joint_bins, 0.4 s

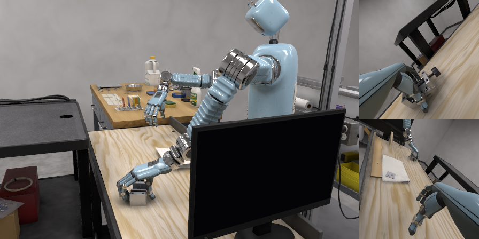R joints 62 24 -37 49 89 -80 -66, 575 -16 96, -7 -14 -99, 0 99 -14, 81, tips 16 40 127, 25 137 127, 6 138 127, -11 139 122, -28 141 106. L joints -1 102 -59 100 -36 -25 153, 334 587 18, 0 0 -100, -90 -43 0, 67, tips 16 -45 128, 25 -128 127, 6 -129 127, -11 -130 122, -28 -132 106. Torso joints 486. Camera -169 1415 562, 39 -88 -27, -91 -41 3

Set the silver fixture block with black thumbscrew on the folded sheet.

128 128 128 128 128 128 128 192 128 128 128 128 128 128 128 128 128 128 128 128 128 128 128 128 128 128 128 128 128 128 142 128 128 128 128 133 128 128 133 128 128 133 128 128 133 128 128
